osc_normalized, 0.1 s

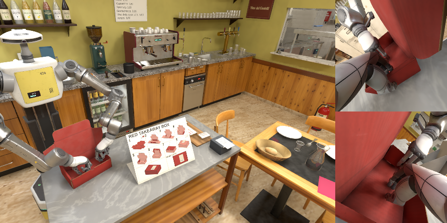R 624 -22 819, 1 2 -100, 1 100 2, 19, tips 16 35 134, 25 70 135, 7 70 135, -11 43 72. L 624 124 842, 1 4 -100, 1 100 4, 22, tips 16 -34 133, 26 -72 135, 7 -73 135, -11 -45 63. Base. Camera 1555 -306 1723, -58 65 -49, 73 68 3

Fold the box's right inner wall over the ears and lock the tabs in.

[0.000, 0.000, 0.000, 0.000, 0.000, 0.000, 0.41, 0.000, -0.010, 0.001, 0.000, 0.000, 0.000, 0.000, 0.000, 0.000, 0.000, 0.000, 0.000, 0.001, -0.005, -0.029, 0.000, 0.000, 0.000, 0.62, 0.000, 0.000, 0.000, 0.000, 0.000, 0.000, 0.000, 0.000, 0.000, 0.000, 0.000, 0.000, 0.000, 0.000, 0.000]
